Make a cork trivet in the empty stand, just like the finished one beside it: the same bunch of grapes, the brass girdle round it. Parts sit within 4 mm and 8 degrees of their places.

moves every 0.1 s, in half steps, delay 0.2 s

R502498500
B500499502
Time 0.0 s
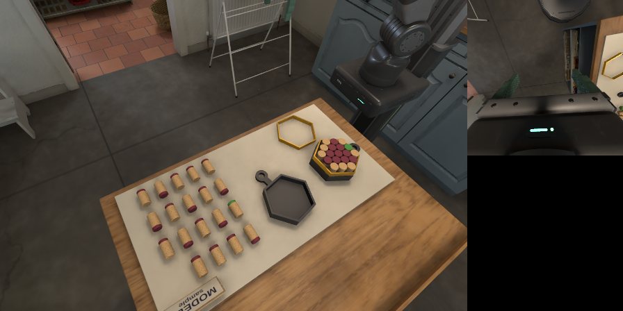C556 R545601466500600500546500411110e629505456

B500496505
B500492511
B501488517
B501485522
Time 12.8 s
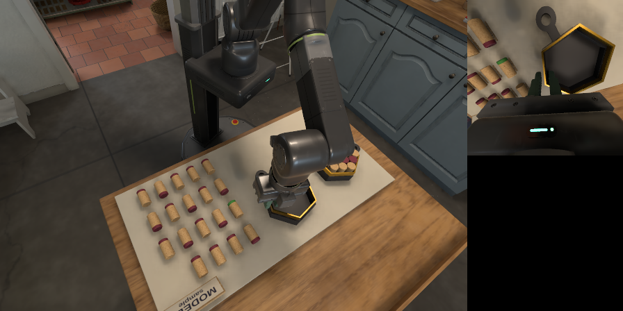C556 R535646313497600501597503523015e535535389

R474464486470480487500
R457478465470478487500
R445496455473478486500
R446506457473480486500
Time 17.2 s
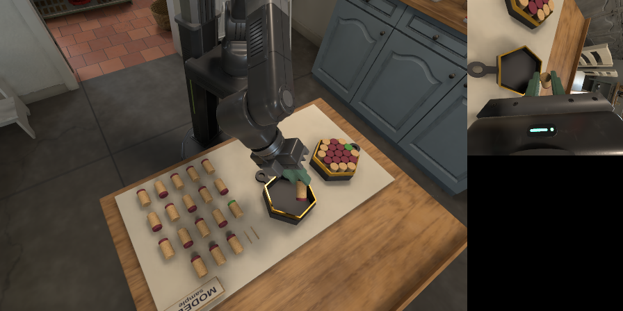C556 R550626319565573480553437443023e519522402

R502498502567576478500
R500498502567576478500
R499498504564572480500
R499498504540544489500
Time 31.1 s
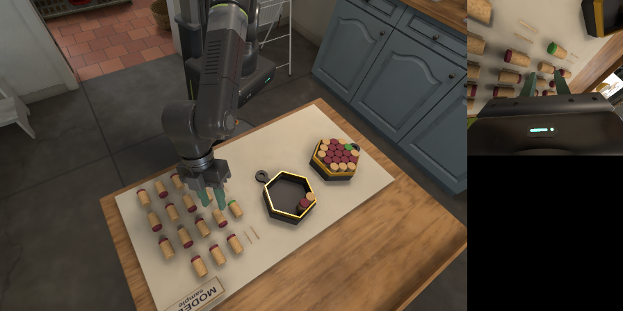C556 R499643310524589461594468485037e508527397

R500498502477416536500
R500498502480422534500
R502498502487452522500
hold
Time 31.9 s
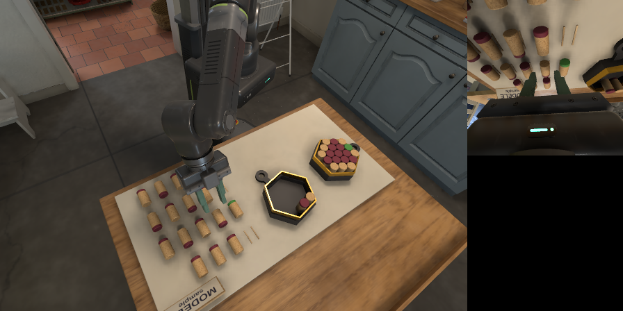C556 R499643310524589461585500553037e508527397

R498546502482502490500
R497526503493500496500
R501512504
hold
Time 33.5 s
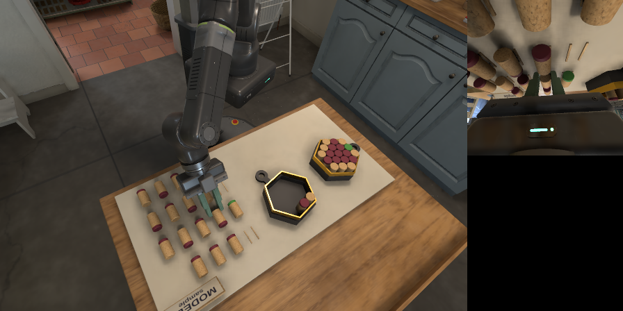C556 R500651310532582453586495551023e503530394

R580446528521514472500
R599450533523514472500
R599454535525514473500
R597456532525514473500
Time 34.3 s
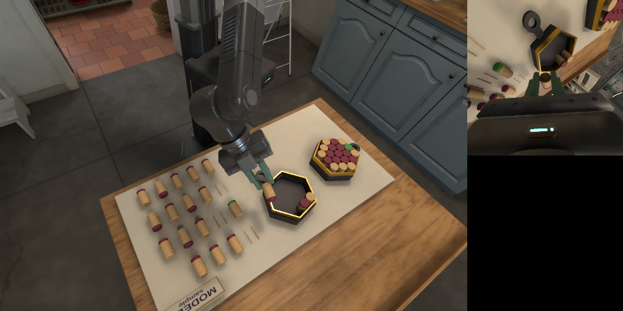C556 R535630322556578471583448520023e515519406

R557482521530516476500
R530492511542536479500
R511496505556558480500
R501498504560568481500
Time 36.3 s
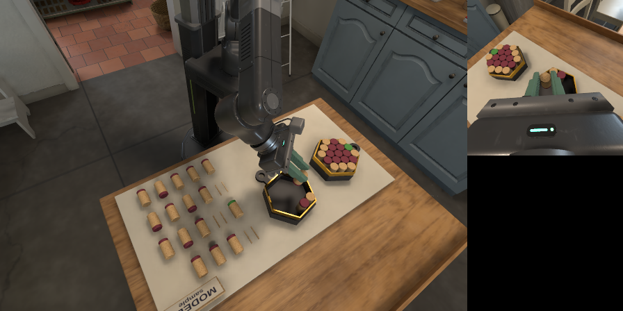C556 R556629324577560478472500404023e517524400

R504540501496500489500
R502540502
R503536503
R504524501
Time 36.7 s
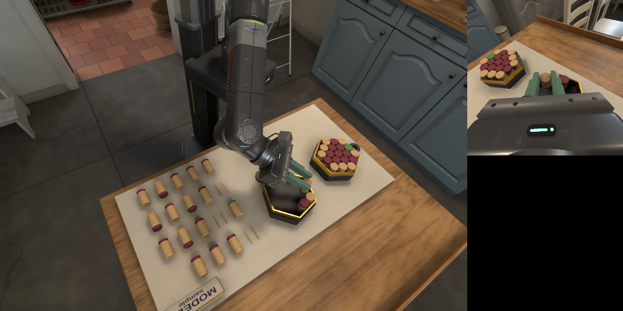C556 R558637323584549476472500404023e515531392

R502514500498500500510
R500506502500500500508
hold
R501498504500500500500
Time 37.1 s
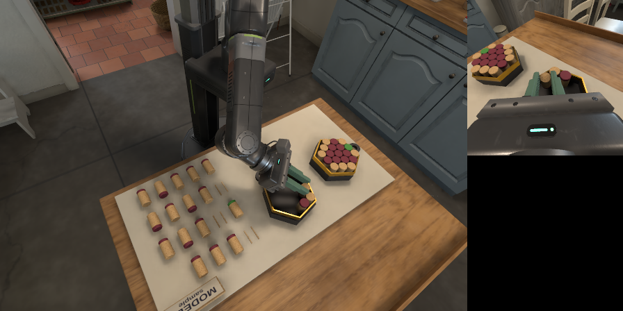C556 R558641323584549475472500404024e515533389

R502498502
hold
hold
hold
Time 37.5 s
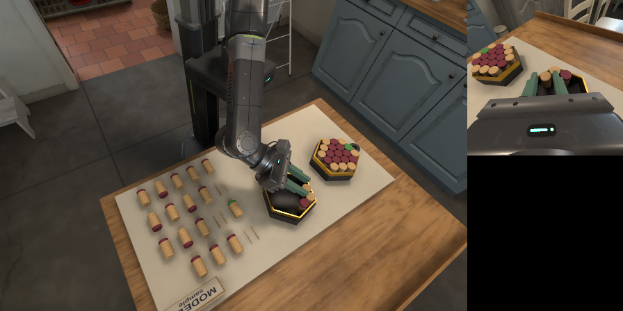C556 R558641323584549475472500404031e515533389

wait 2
R499482504508506512500
R497466505517510522506
R477472509520512527500
R456492513520514527500
R447500515520514527500
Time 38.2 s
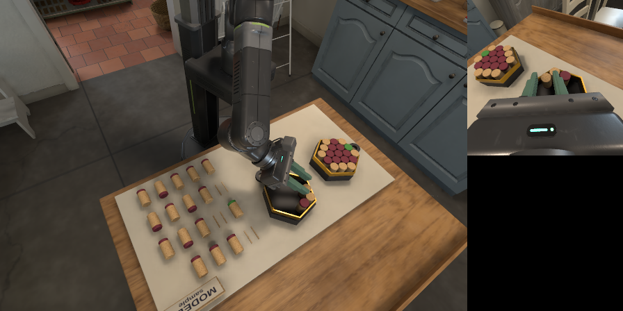C556 R558637324577559476467505406031e518526397

R449500515520512527500
R449500515520512527500
R445502516520512529500
R445504516520512529500
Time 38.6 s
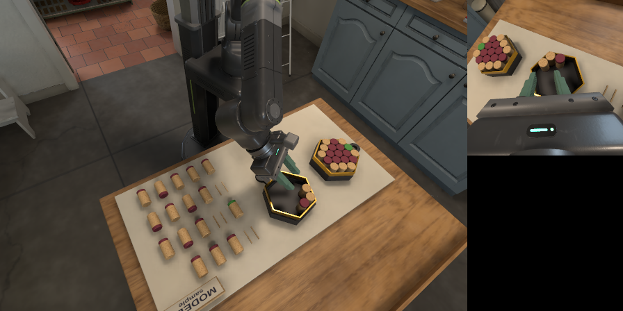C556 R546637326561577480456511411037e519522402

R445506516520512527500
R445506516520512527500
R445504516520514527500
R447504517520514529500
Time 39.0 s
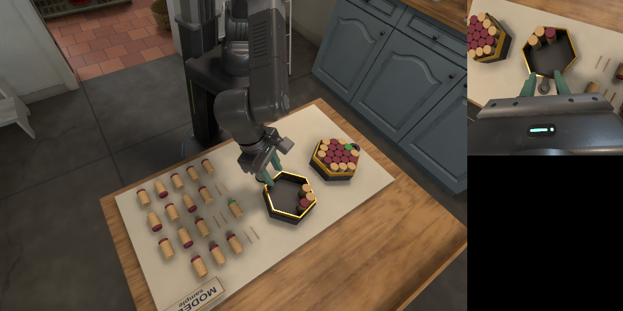C556 R534638329542590489446515417037e520521404

R445506516520512529500
R445506516520512527500
R445508516520512527500
R445508518520512527500
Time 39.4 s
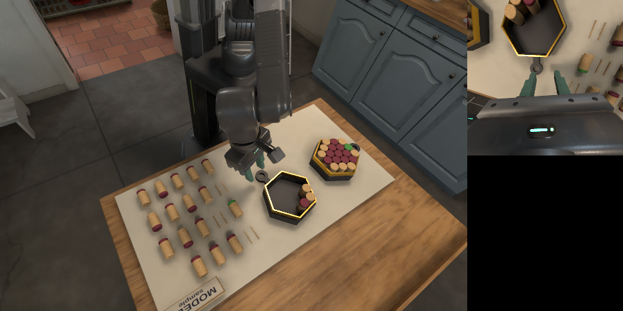C556 R522639332521598500435514426037e521522402

R447508517520512527500
R445508516520512527500
R445510516520512527500
R447510517520512527500
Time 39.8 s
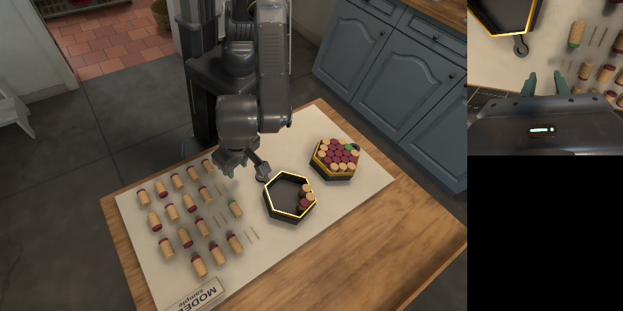C556 R510641335501599515425511434037e521526398

R451510516520512529500
R460510513522512530500
R469508509519512525500
R482504506511508515500
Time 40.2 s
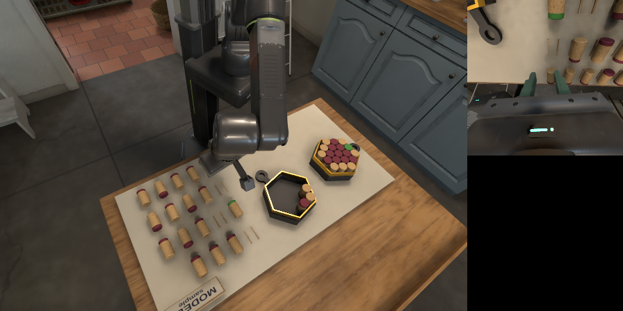C556 R498644338483594531418504443037e521532390

R495500505
hold
hold
R500520502514500509500
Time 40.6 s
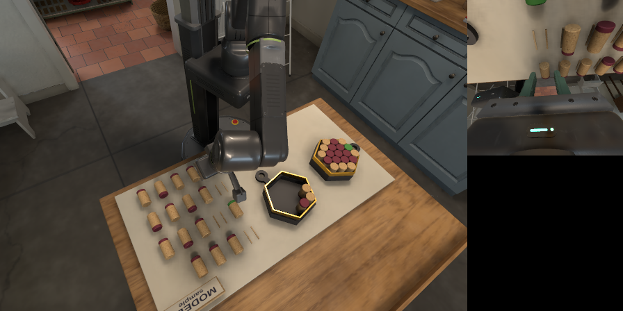C556 R495645339476589538415500447037e521535388

R502540502525500516500
R502540500518500510500
R500524502505500503500
R499510506
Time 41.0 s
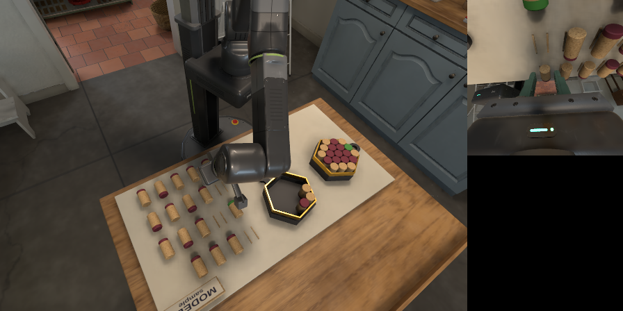C556 R496650339470582548415500447037e523544380

hold
hold
R500498502500500500464
hold
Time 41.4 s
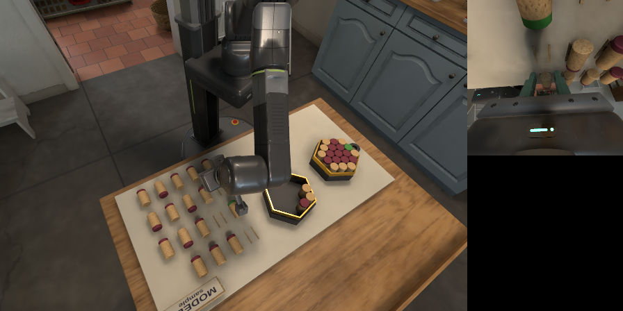C556 R496653339470582549415500447037e523544380

hold
hold
hold
hold
hold
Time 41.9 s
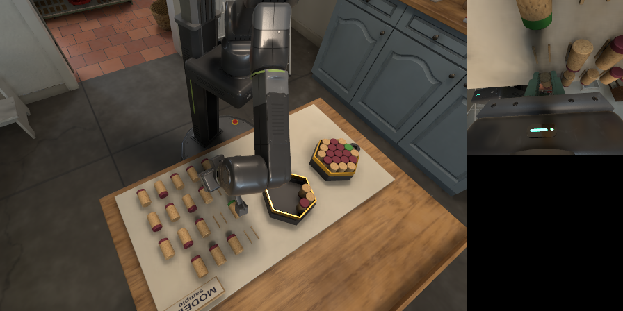C556 R496653339470582549415500447023e523545380

hold
R500474502490494490500
R502450500483488478500
R518450492480486473500
R535466479480486473500
R543474475479484475500
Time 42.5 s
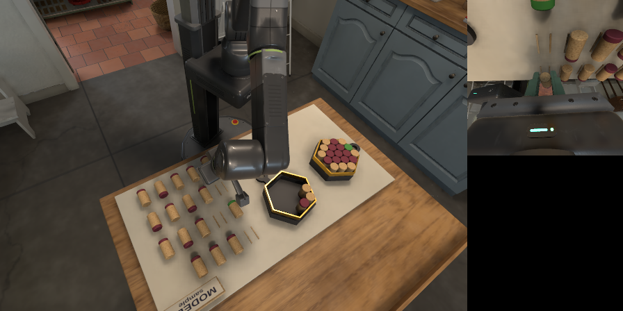C556 R498644337480591536420506440023e521535387

R542476477479486475500
R542476477480486473500
R543476475480486473500
R543476475480486473500
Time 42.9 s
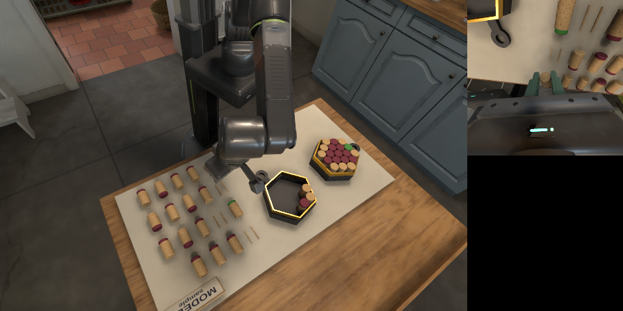C556 R506640332493597522428511431023e521529394

R545476475480486473500
R545476475480486473500
R543478475479486475500
R543480475479486475500
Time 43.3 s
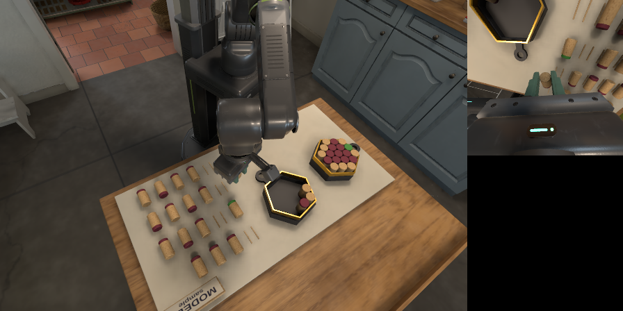C556 R516635326512599507439513422023e521525399

R545478475480486473500
R545478475480486473500
R543480475480486473500
R542482477480484473500
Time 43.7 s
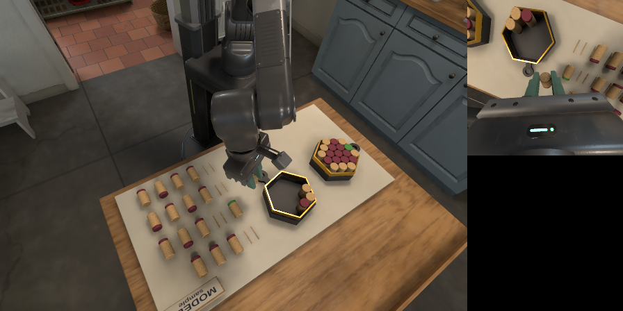C556 R527630320533594493452511413023e519523401

R543482475480484473500
R542482477481486473500
R540486478481486473500
R533490483480486473500
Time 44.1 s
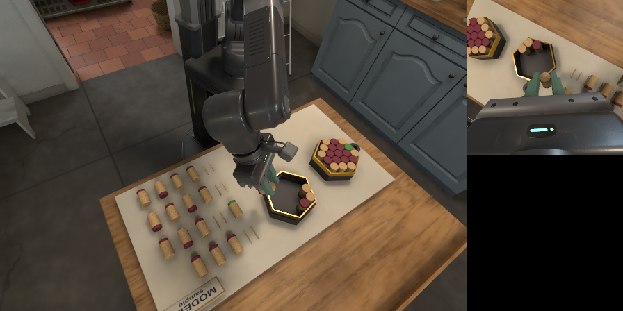C556 R535627314550585486463507407023e518524400

R524492487481486475500
R513494495487492485500
hold
hold
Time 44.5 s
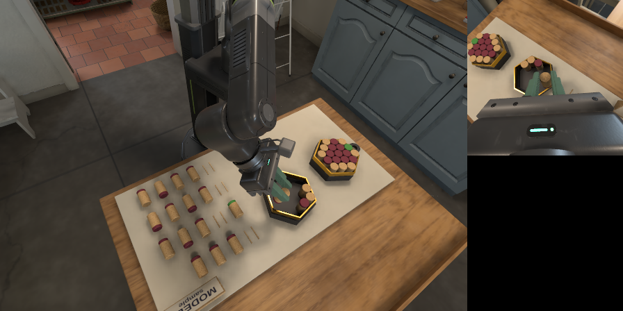C556 R541626311565573481472500404023e515526397

hold
R521504497497500485500
R543512491495500468500
R543520491494500462500
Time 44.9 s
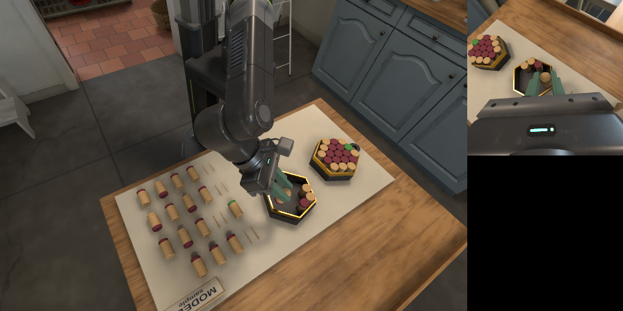C556 R543626311568570480472500404023e515527396

R530524495494500464500
R515532499495500476500
R506540501496500489500
R504540501499500496500
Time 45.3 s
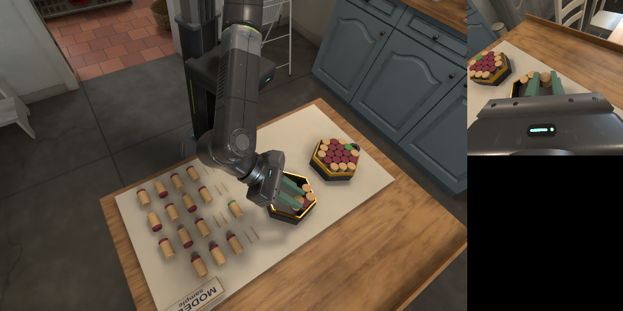C556 R550632309583551478472503404023e511535388

R504536499
R504524499
R504514501500500500510
R502506502500500500508
